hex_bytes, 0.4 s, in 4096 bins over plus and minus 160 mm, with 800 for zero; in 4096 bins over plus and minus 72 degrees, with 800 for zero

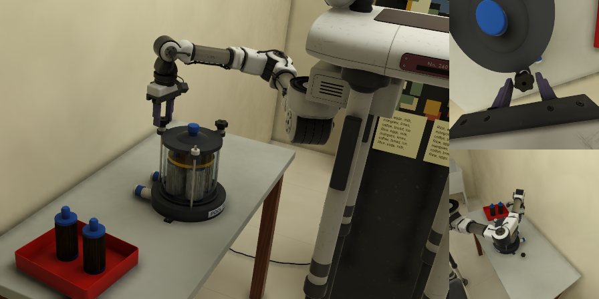R -133 619 1458, -1 100 1, -54 0 -84, 47. Base. Camera 880, 4 43 90, 100 -9 0

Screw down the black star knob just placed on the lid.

7FA8007FF7F8805482F04800800800
